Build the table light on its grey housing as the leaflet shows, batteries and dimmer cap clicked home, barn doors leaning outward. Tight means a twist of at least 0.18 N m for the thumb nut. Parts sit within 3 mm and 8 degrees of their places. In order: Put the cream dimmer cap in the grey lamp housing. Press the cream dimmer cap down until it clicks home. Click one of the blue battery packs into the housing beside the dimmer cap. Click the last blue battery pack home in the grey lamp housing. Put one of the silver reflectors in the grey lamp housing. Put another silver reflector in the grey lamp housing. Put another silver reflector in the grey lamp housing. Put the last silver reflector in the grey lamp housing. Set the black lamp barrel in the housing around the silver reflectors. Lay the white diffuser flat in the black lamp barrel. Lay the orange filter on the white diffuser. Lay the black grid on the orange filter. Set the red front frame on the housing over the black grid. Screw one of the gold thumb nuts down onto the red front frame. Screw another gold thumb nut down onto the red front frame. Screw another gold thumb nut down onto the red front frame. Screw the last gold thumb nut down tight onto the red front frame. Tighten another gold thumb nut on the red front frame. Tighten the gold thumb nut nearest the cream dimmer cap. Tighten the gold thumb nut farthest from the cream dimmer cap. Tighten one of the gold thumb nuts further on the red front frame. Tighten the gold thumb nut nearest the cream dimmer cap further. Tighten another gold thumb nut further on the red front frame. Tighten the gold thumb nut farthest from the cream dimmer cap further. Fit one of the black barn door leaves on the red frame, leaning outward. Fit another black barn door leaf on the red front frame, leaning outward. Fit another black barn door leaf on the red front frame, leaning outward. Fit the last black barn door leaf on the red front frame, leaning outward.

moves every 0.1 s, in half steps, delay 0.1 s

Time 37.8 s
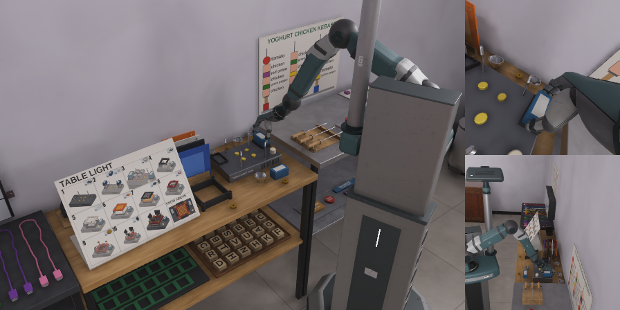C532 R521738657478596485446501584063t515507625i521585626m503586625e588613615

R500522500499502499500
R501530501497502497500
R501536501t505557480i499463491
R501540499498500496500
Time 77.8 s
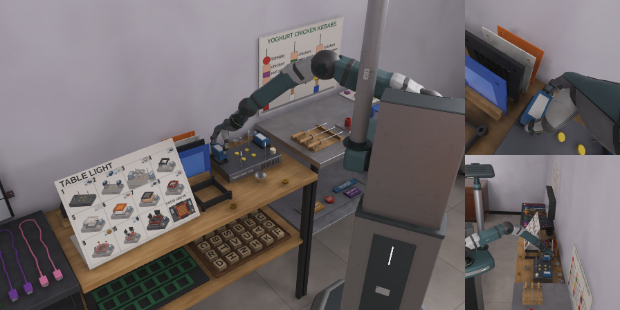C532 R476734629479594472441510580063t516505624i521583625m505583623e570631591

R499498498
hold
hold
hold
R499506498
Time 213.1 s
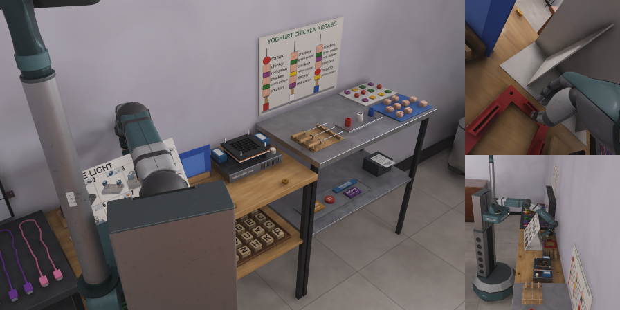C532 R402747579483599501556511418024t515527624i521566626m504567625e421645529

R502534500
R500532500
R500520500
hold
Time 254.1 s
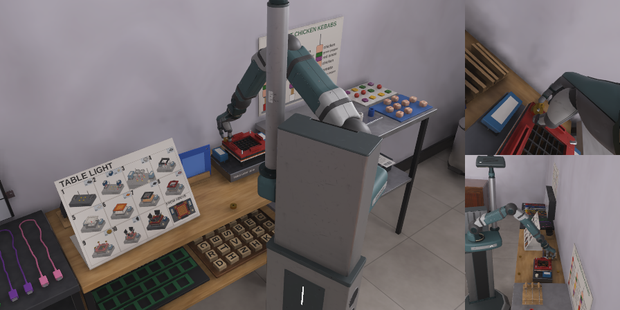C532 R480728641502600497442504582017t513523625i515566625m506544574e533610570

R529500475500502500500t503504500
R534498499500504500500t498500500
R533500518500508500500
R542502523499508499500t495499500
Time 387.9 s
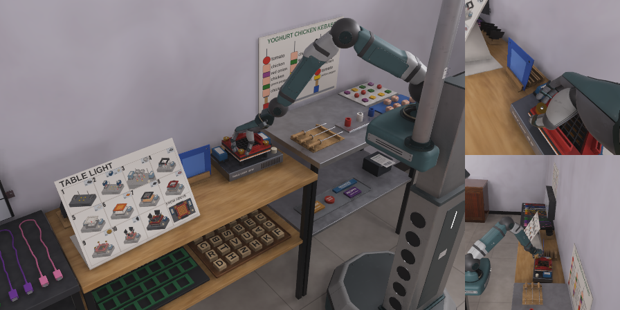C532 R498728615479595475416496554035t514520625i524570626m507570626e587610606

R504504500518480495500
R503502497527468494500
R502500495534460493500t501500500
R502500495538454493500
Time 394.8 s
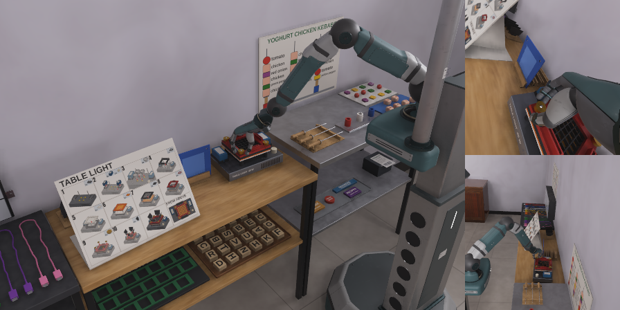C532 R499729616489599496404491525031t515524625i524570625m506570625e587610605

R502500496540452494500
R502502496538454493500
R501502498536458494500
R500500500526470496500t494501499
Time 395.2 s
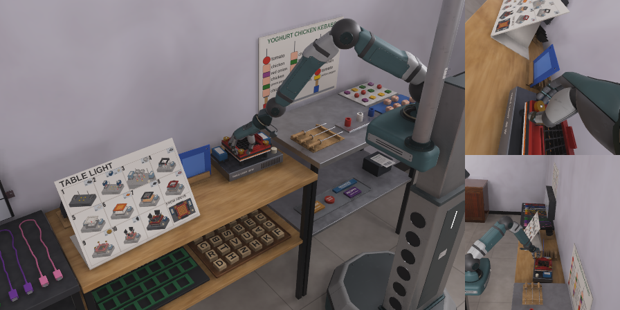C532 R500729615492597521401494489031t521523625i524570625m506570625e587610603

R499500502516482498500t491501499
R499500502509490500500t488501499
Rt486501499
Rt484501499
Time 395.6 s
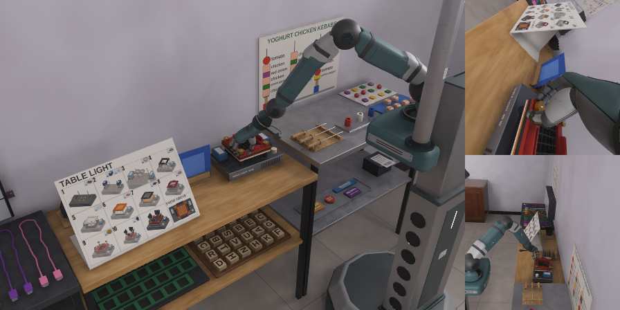C532 R500729615490595530403497476031t524524624i524570625m506570625e587610602

Rt483501499
Rt481501499
Rt480501499
Rt479501498
Rt478501498
Rt485504499i500495500
R493496512t491504500
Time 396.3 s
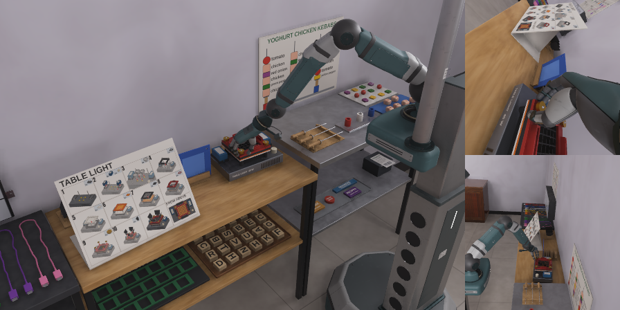C532 R500729615490595530403497476030t522524624i524570625m506570625e587610602

R489494515t493504500i500495500
R490496513t491505500i500495500
R492498509499502502500t489506500i500499500
R494498508489512500500t488507499
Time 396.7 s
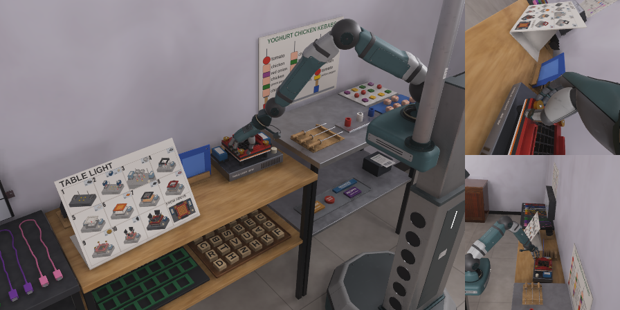C532 R499728616490595530403497477029t527524625i524565626m506570625e587610603

R493498510481524498500t488509499
R494498508477530498500
R493498506474532500500
R493498506476532500500t491510498
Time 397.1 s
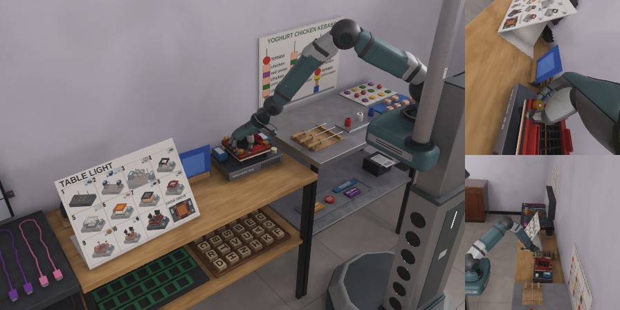C532 R499729616496598517400497494029t523524626i524566626m506570625e587610604

R495496507475532502500t493511498
R496498505476532505500t495510498i500497499m500498500
R497500503476532505500t498517495i499492498m500494498
R499500502476532505500t501525491i498488496m499489496
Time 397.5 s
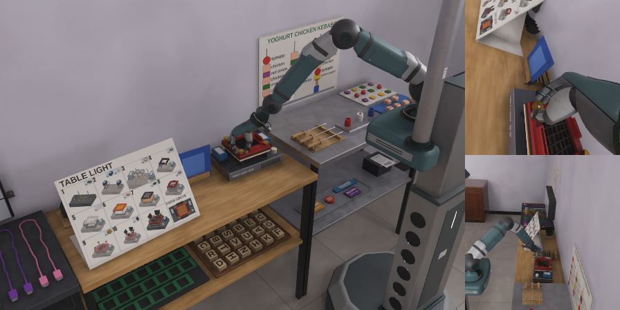C532 R499728616496600499402497520020t516530625i524563625m506568625e587610605

R499500502475532507500t503531487i498486495m499487495
R497500503476532509500i498486495m500490496
R496498505475532511500t506530487i498486495m500489496
R497500503477530512500t508530487
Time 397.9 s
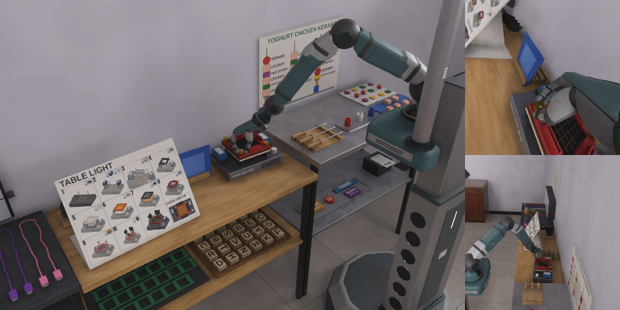C532 R499728616489598483409497541015t511532624i524561625m506565624e587610606

R497500503479528513500
R495500502485520509500t510529487
R495500502491510505500
Rt513530488
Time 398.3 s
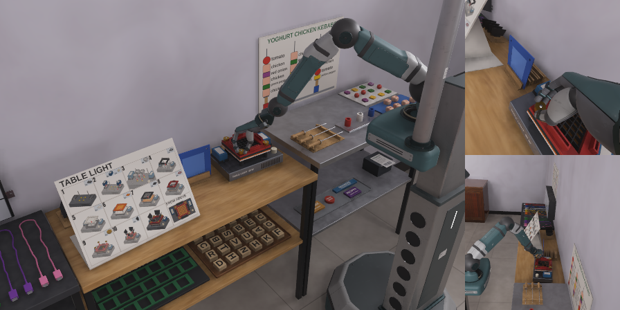C532 R499728616481595476415497553015t509533623i524560624m506565624e587610606

hold
Rt514530488
hold
Rt515530487
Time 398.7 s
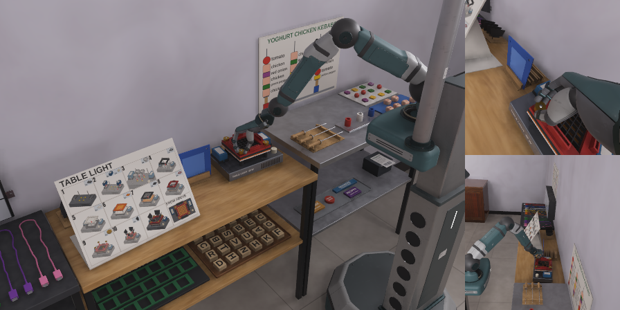C532 R499728616481595476416497554015t510532624i524560624m507565624e587610606

hold
R498500499500500500500
hold
Rt514530487i497487495
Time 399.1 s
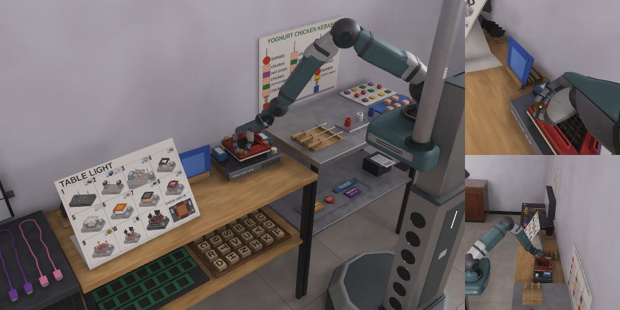C532 R499728616481595476415496553015t512532624i525560625m506566624e587610606

R497500501
R500500500500500500500
hold
hold
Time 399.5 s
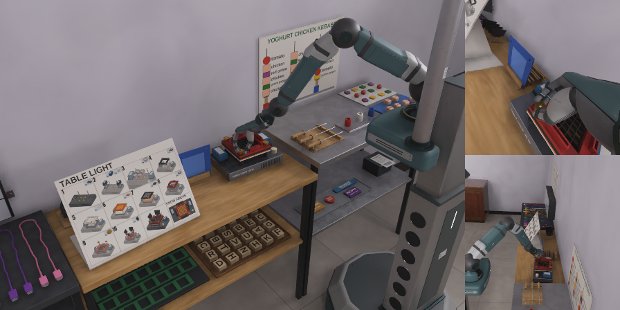C532 R499728616481595477415496552015t514533624i525561625m506566624e587610606

hold
Rt512528488
Rt506514496i498493498m500494498
Rt499500500i500501500m500501500
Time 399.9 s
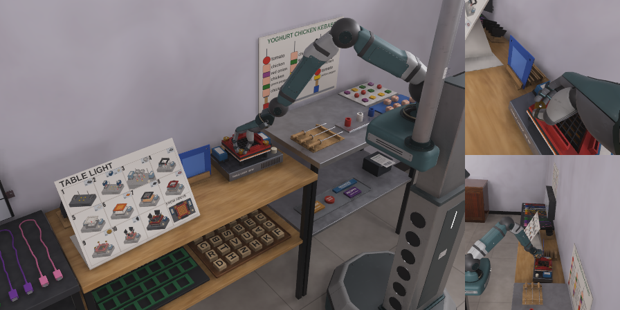C532 R499728616481595477415496552015t515533624i525561625m506566624e587610606

Rt500498500i500502500m500502500
Rt500496500i500504500m500504500
Rt502492500i500507500m500507501
Ri499507500m500509501
Rt501496500m500510502
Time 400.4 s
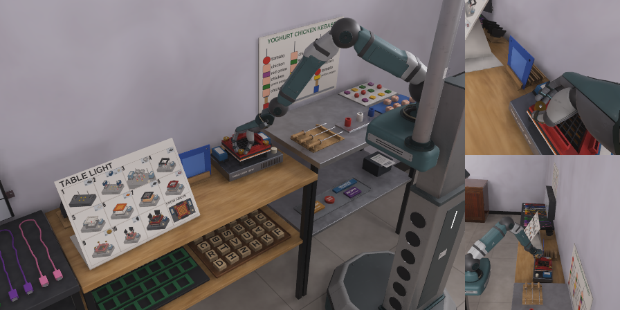C532 R499728616481595477415496552024t514527624i525566625m506568624e587610606

Ri499501500m500509502
R496502500500500500500m500508501
R492502499504494500500m500508501
R492502499515482496500m499509501
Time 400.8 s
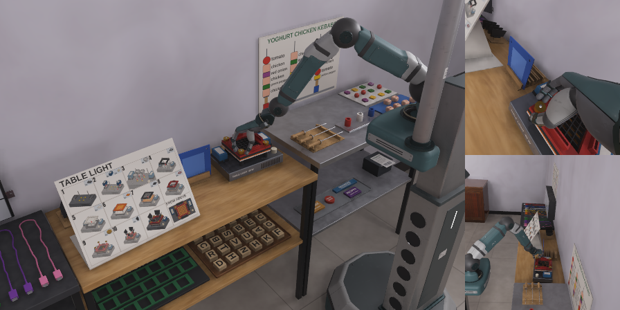C532 R499728616481595477415495552033t515523624i524570625m507573624e587610606

R495504498527468494500
R500500496534460493500m499502501
R502500495538456493500m500493500
R502500495540452493500m501489500
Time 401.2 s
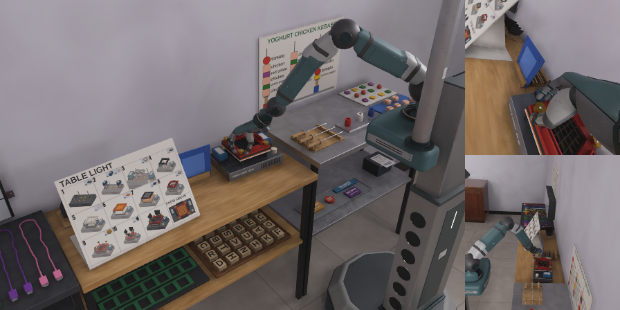C532 R498728616489599496404491525036t515523624i524569625m506580626e587610605

R502500495540452493500m501490499
R502500496540454493500t499501500
R502500496537456495500t497502500
R501500498530464496500t494502500
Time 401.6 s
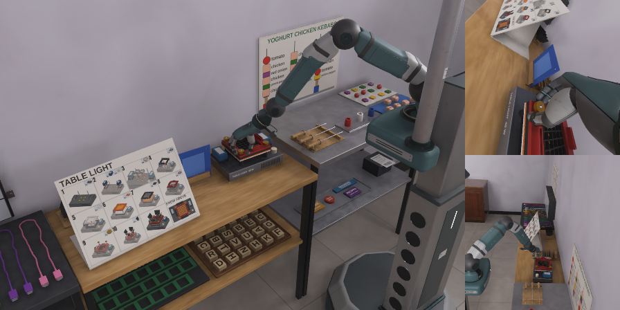C532 R499729615491597521401493489032t522523625i524569625m507570625e587610603

R500500500521476496500t491502500
R498500504512486499500t488502499
R498500504t485501499
R498500505502498501500t483501499
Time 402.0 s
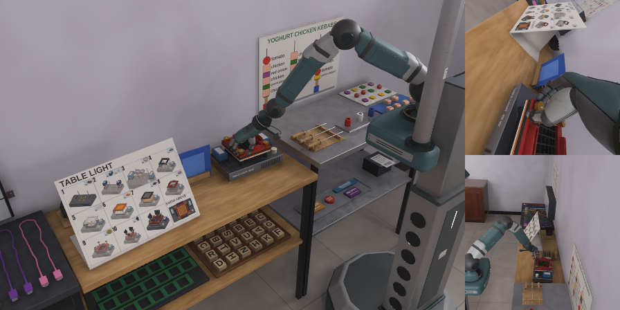C532 R500729615490595530403497476030t524524624i524569625m507570625e587610603

Rt482501499
Rt480501499
Rt478501498
Rt477501498
Rt476500498
Rt476501498i500499500m500499500
R494496513t488504500i500495500m500495500
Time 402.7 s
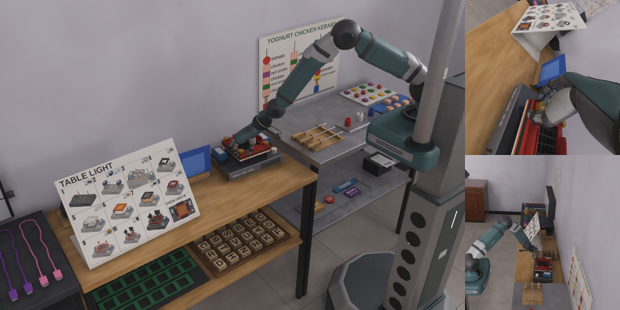C532 R500729615490595530403497476029t521525624i524569625m507570625e587610602

R492496514t493503500m499500500
R498498505500500500500t504504501i500495500
Rt504504501i499500500m500501500
R502498501494508499500t502505500
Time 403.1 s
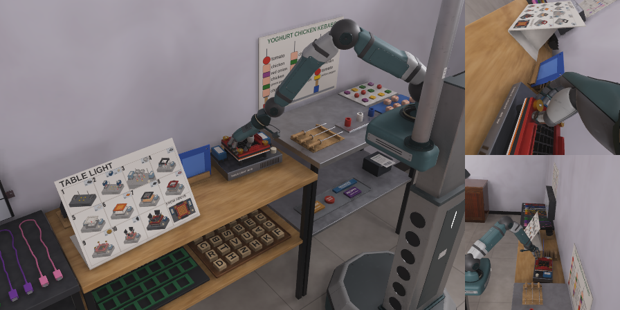C532 R499728617490595530403497477024t514529625i524567626m506570625e587610603

R499500502482520496500t501506499i500500499
R497498501476528496500t501506500
R499498502475530498500t501501500i500498500m500499500
R499498502474532500500t502513496i499492499m500493498
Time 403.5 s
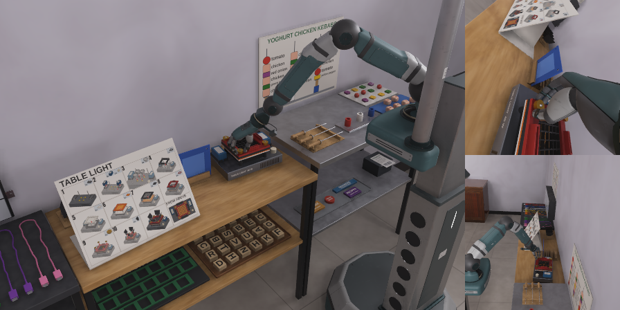C532 R499728617495598519400497491021t514532625i524568625m507570626e587610604

R499500502476532500500t504524490i498487497m499488496
R498500504475532502500t503525489i498487496m499487495
R499500502477532503500t502519492i499491497m499490496
R498500504476530505500t502519492i499491497
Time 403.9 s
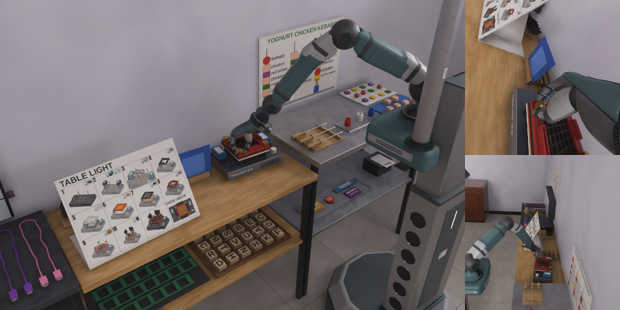C532 R499728616497600502401497515015t515536624i523564625m506568625e587610605

R500500504478530506500t503522491i499490497m500488496
R501500503477532507500t504526489i498490496m500487495
R501500503476532509500t505527488i498490496m500486494
R500500504478530510500t507527488
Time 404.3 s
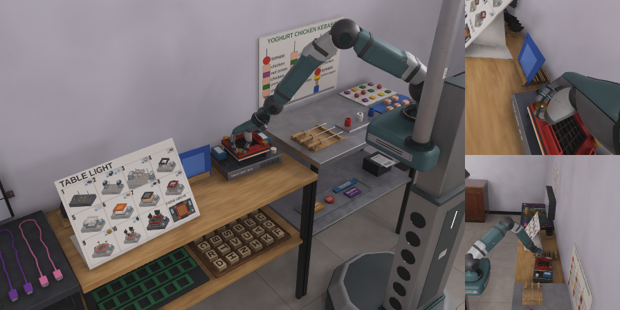C532 R498728616491599486407497537014t511536623i524562624m507569625e587610605

R500500504479528513500m499485494
R500500504483522510500
R500500504491512505500
R498502504497504501500t511527488
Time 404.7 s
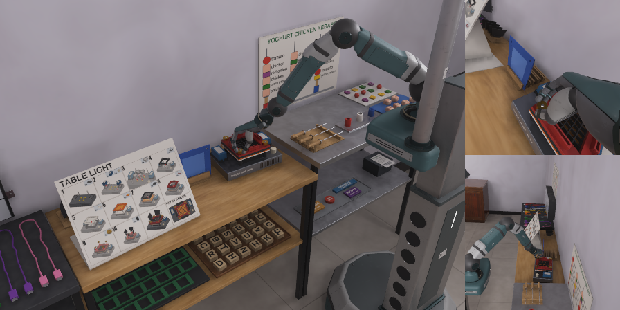C532 R498728615481595476416497553014t509536623i523560624m507569624e587610606

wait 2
R499500502
hold
Rt512527488i499493498m498484494
hold
R500500500
hold
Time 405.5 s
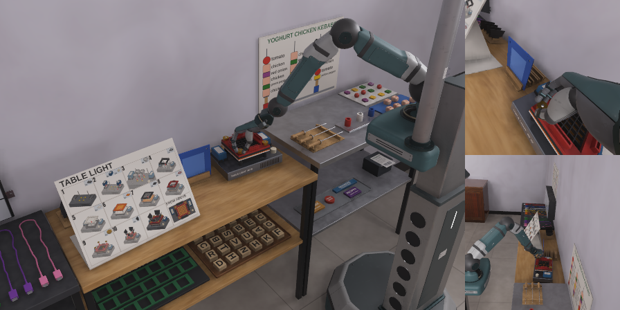C532 R498728615480595475416497554013t510536623i524560624m507570625e587610606

Rt513527488m499483494
hold
Rt512524490m499484495
Rt500509497i499498499m499493498
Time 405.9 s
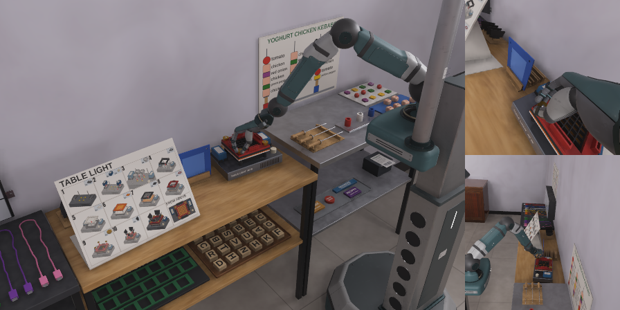C532 R497728615480595475416496554000t522548619i523558623m507567625e587610606

Rt489488504i501503501m500503500
Rt488485504i501504500m500505500
Rt489483503i501505500m501507500
Rt491477504i500506501
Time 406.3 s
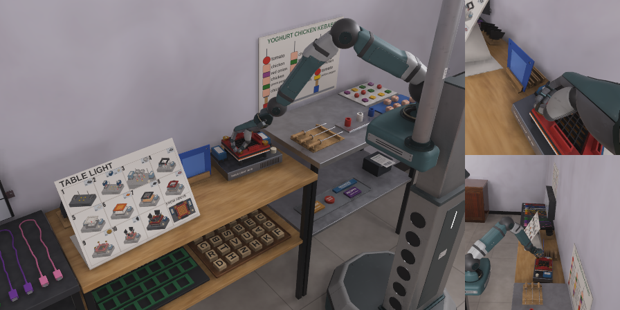C532 R497727615480595475416496554006t519545621i524562624m506571625e587610606

Rt492475503i500506501m500501500
Rt498484501m499496500
Rt502497501i500503501m499496501
R501494503t504503501
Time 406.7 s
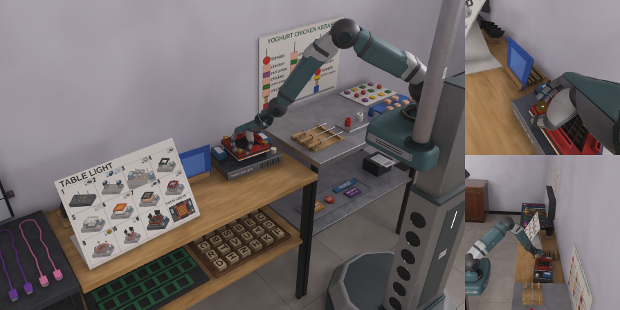C532 R498728615480595475416497554035t511519624i524568625m506572625e587610606

R501490507t503504500m500498500
R504482521509494500500
R506474542519486497500
R512476568532476492500
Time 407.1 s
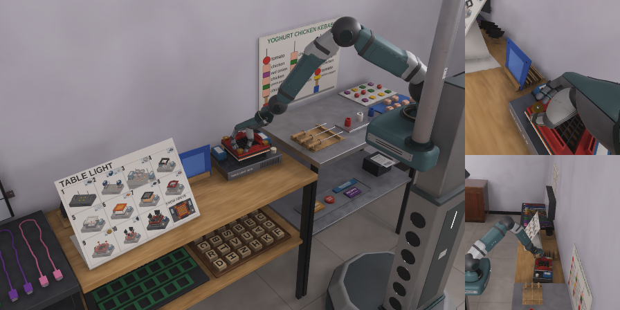C532 R499725620482596481413494550031t515523624i524570625m506570625e589608608

R516482592542466488500
R521488605548462486500
R529492609550460485500
R532498601547462483500
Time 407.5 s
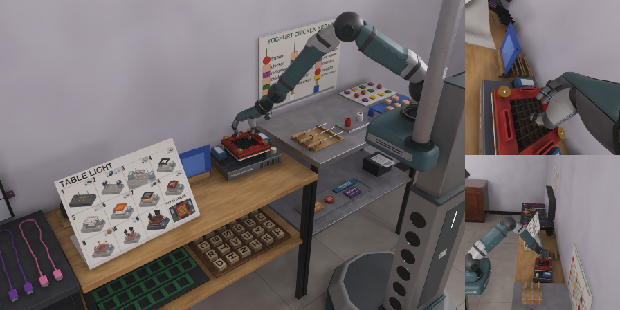C532 R503722642493599510403491523031t515523624i524570625m506570625e592606615

R532504591542466484500
R524512565529476489500
R514516539517486492500
R505512518508494497500
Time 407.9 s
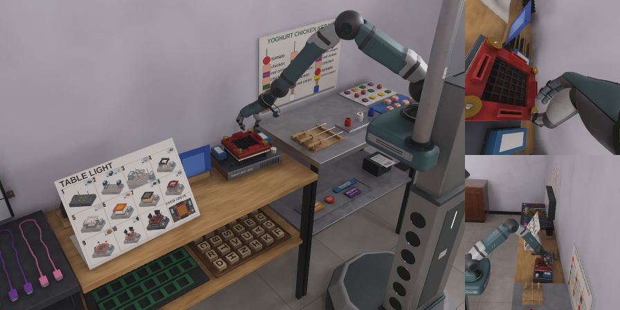C532 R508724656497595530400496504031t515523624i524570625m506570625e593607620

R503506508
hold
hold
hold
R501508503
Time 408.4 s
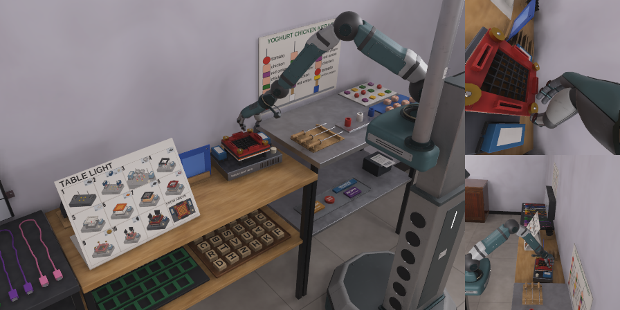C532 R509725657498595532400497502031t515523624i524570625m506570625e593608621

R503516503
R502518505
R500516504
R499510502
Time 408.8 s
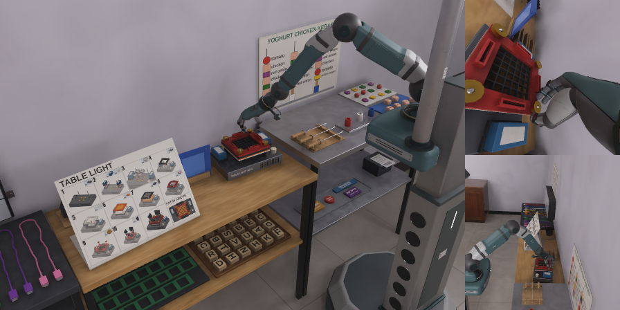C532 R509727658498595532400497502031t515523624i524570625m506570625e592610621

R500506500
hold
R502504501i500501500
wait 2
R502504501t501504500i500496500m500495500
R504506502
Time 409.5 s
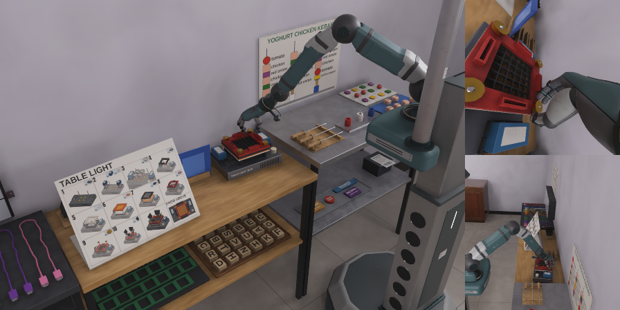C532 R509728658497595532400496502030t515524624i524569625m506569625e591611622

Rt500504500i500496500m500495500
R504506502498502499500t500504500i500495500m500495500
R504506502489512500500i500495500m500495500
R503506503478524499500t500499500i500494500m500495500
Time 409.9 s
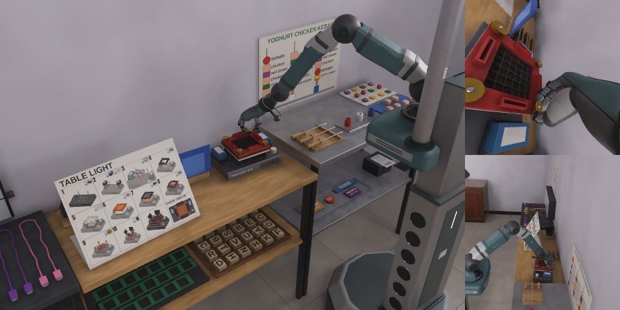C532 R509728658497595531400496504021t515528624i524566626m506563625e591611622

R503504503473530501500i500494500m500500499
R503504503475532502500i500494500
R504504502476532505500t501506499i500497499m500496499
R504504502475532507500t502518496i499492497m500490497
